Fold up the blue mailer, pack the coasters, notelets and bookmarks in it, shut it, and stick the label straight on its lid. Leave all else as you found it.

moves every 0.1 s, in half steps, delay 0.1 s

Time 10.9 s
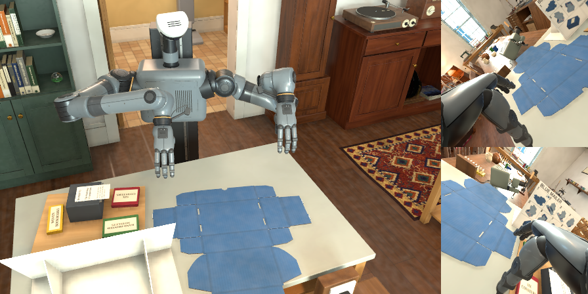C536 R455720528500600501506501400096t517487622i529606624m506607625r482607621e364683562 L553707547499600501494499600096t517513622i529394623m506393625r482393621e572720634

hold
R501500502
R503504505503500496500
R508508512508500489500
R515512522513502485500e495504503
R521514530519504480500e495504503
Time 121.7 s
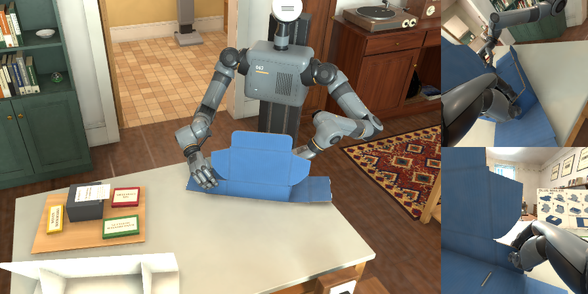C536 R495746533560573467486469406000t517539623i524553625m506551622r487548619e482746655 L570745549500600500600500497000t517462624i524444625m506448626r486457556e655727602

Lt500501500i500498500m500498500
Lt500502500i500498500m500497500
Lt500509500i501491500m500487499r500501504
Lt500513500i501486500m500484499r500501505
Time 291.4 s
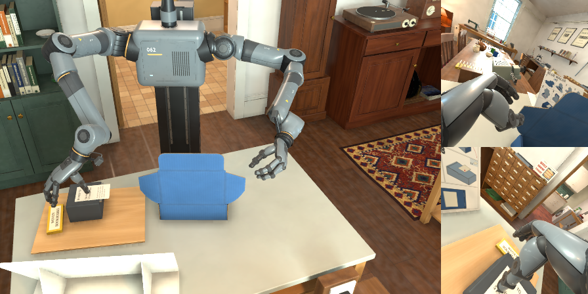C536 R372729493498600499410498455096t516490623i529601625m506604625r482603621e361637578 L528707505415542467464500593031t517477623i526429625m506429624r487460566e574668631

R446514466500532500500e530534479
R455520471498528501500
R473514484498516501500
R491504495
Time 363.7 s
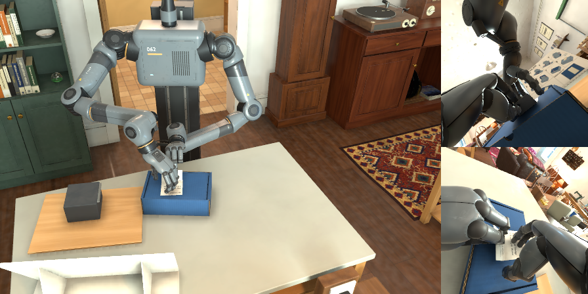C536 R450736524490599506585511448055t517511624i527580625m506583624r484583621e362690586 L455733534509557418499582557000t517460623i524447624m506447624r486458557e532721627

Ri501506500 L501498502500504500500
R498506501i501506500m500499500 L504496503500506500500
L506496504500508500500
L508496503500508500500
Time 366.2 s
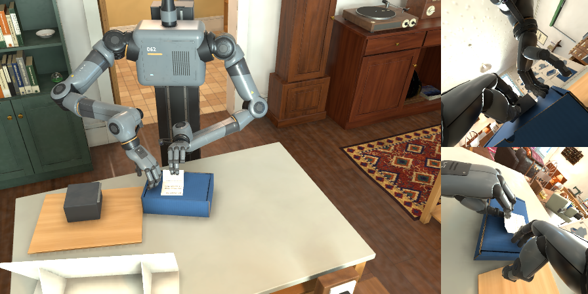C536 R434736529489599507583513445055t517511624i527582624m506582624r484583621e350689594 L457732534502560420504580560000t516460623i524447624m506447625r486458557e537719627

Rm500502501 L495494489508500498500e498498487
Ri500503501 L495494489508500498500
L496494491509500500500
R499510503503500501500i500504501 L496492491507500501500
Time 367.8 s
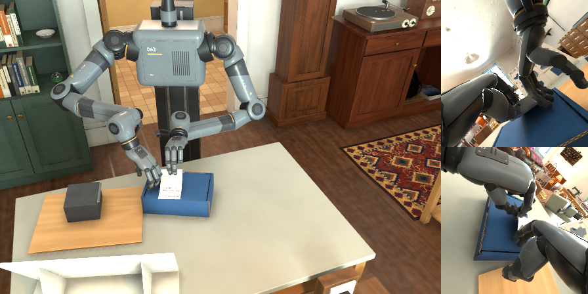C536 R434736529489599506583512445057t517511624i527584624m506583624r484583621e350689594 L456726527502575434505566575000t517460623i524447624m506447625r486458557e534718621

Rm500502501
Ri500502501 L501500497
hold
hold
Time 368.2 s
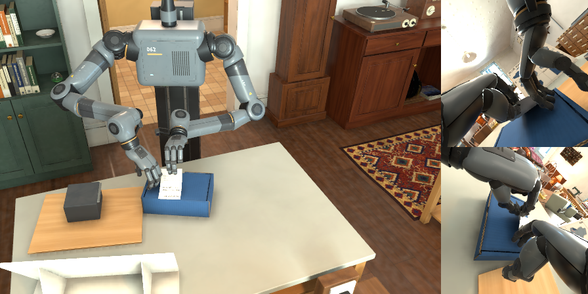C536 R434736529489599506583512445057t517511624i527584625m506583624r484583621e350689594 L456725527502576435505564576000t517460623i524447624m506447625r486458557e534718620

Ri500502500
hold
Ri500501500
L501502497
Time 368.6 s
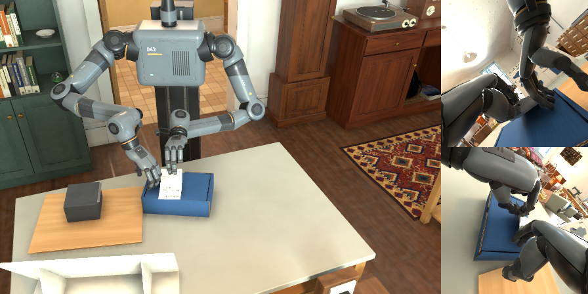C536 R434736529490599507583512445057t517511624i527584625m506583624r484583621e350689594 L456725527502576435505564576000t517460623i524447624m506447625r486458557e534718620

hold
hold
L501500497
Rm500503501
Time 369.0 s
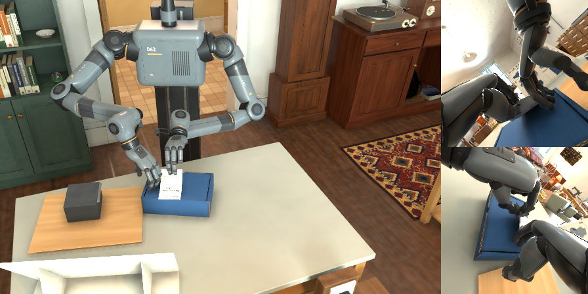C536 R434736529490599506583512445056t517511624i527584625m506583624r484583621e350689594 L456725526502576435505564576000t517460623i524447624m506447625r486458557e534718620

L502504504496500500500
Ri500501500 L502508513489500501500
Ri500500501 L502512519483500501500
L502514519480500501500
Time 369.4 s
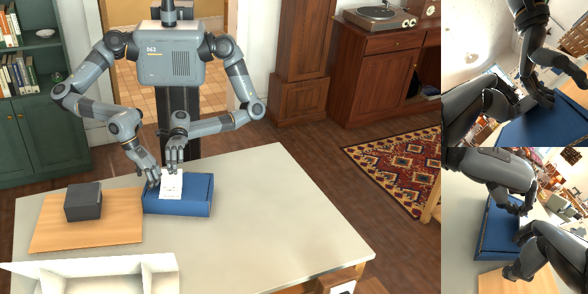C536 R434736529490599506583512445056t517511624i527584625m506583625r484583621e350689594 L456726529502571430504570571000t517460623i524447624m506447625r486458557e535718623

L503516516482500500500
Ri500500499 L502516514487500500500
Ri500500499 L502518513489500501500
L501516511491500500500
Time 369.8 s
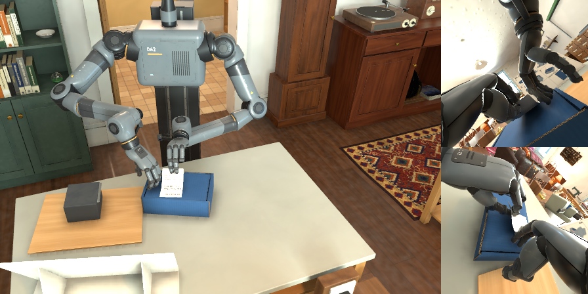C536 R434736529490599506583512445056t517511624i527583625m506583625r484583621e350689594 L457729532502563423504577563000t517460623i524447624m506447625r486458557e537719627

L503518510491500500500t501492497i500504499m500505497
L503518510492500502500
L502514508494500501500
hold
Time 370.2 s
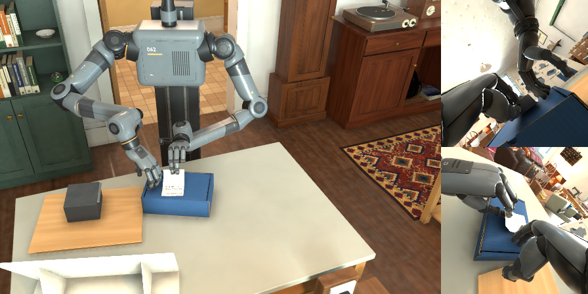C536 R434736529489599506583512445056t517511624i527584624m506583624r484583621e350689594 L457732534502558419503581558000t517460623i524447624m506447624r486458557e537719628

L500502500
hold
Ri500499501
hold
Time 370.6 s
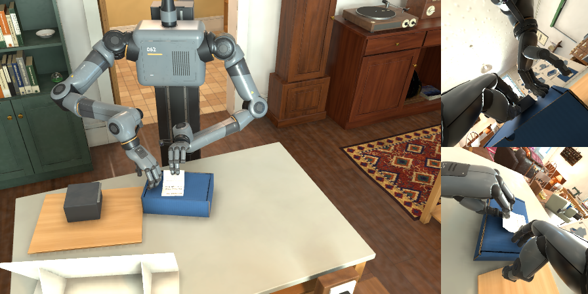C536 R434736529489599506583512445056t517511624i527583625m506583625r484583621e350689594 L457733534502557418504582557000t517460623i524447624m506447624r486458557e537719628

hold
L498500501
hold
hold
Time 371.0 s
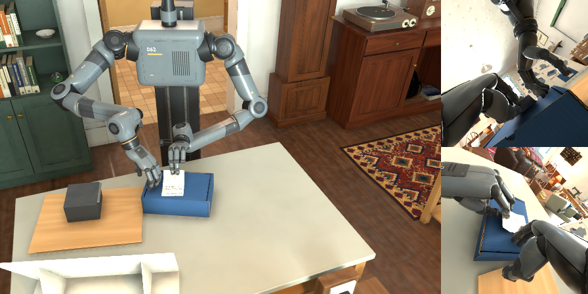C536 R434736529490599506583512445056t517511624i527583625m506583625r484583621e350689594 L457733535502557418503582557000t517460623i524447624m506447624r486458557e537719628

L501494502500504500500
L504490503500508500500
Ri500500499 L504490503500508500500
R498512501 L505496502500508500500
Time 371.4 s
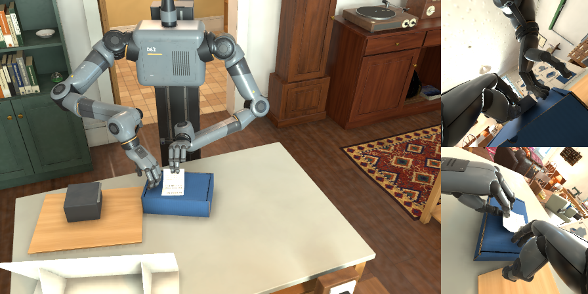C536 R434736529490599506583512445056t517511624i527583625m506583625r484583621e350689594 L458731535499557418506582557000t517460623i524447624m506448624r486458557e540717628

L504502500500510500500
L504506498500508500500
L502508499
L502510499
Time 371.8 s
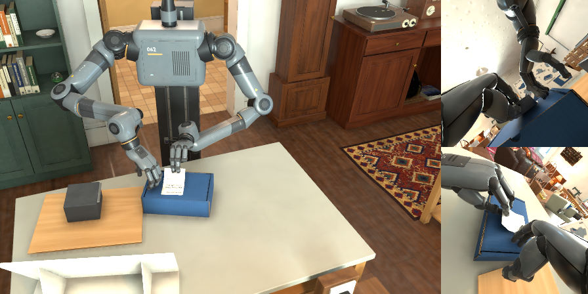C536 R434736529489599506583512445056t517511624i527583624m506583624r484583621e350689594 L458732536494557418509582557000t517460623i524447624m506448624r486458557e543715628

hold
L499502498m500503498
hold
hold
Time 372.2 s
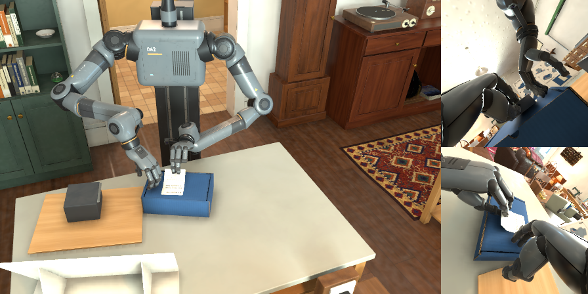C536 R434736529489599506583512445056t517511624i527583624m506583624r484583621e350689594 L458732536494557418509582557000t517460623i524447624m506447624r486458557e543715628

L501496497500506500500e512490492
L502490495500510500500e519484489
L502494495e514488493
L502502495500504500500
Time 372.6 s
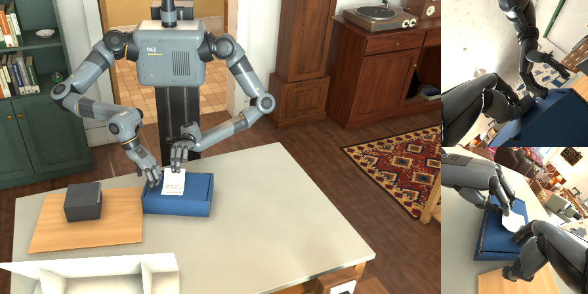C536 R434736529489599506583512445056t517511624i527583624m506583624r484583621e350689594 L458731535491557418511582556000t517459623i524446625m506448624r486458557e546713627

L501508497
L501510497
hold
hold
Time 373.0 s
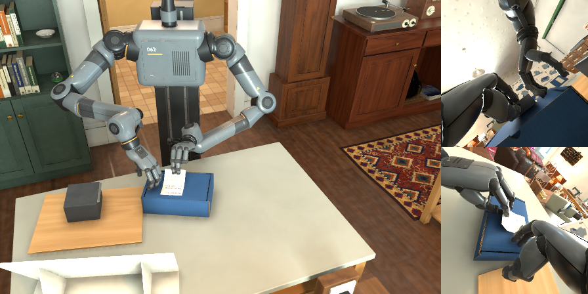C536 R434736529489599506583512445056t517511624i527583624m506583624r484583621e350689594 L458732535490557418512582556000t517459623i524446625m506447624r486458557e546713627

hold
R498504501
R498498501m500503502
R504492500
R513486498m500501501
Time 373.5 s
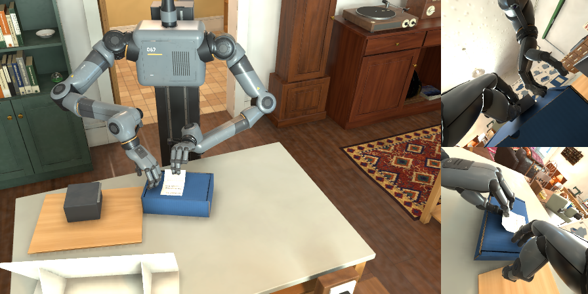C536 R434735529489599507583513445057t517511624i527583624m506585626r484583621e350689594 L458733535490557419512582556000t517459623i524446625m506447624r486458557e546713627

R525486497m500499499
R534490493m500498499e523494478
R540494487500502500500m500498499
R545498483 Li500506498m500503500
